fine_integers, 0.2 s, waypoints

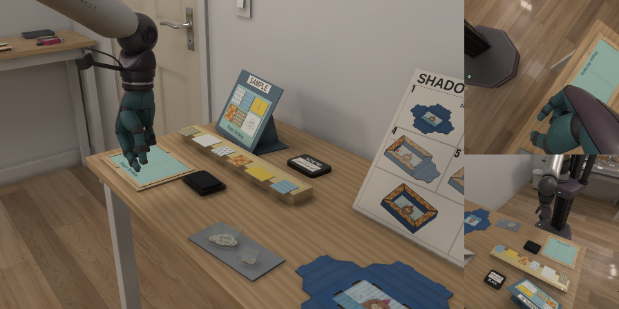R 461 172 123, 13 -68 -72, -32 66 -68, 9, tips 15 29 125, 15 64 126, 6 43 75, -10 40 66, -21 39 59. Base. Camera 421 -691 533, 22 88 -43, 97 -26 -2
46080,17202,12281,5503,-28624,11656,934,1484,2919,12452,1546,6357,12552,634,4349,7458,-1005,3996,6582,-2144,3912,5947,0,0,0

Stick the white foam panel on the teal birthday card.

48243,21026,11983,1972,-30955,9684,952,1480,2913,12423,1504,6337,12534,626,4339,7424,-1012,3994,6580,-2128,3916,5954,-12,-5,0
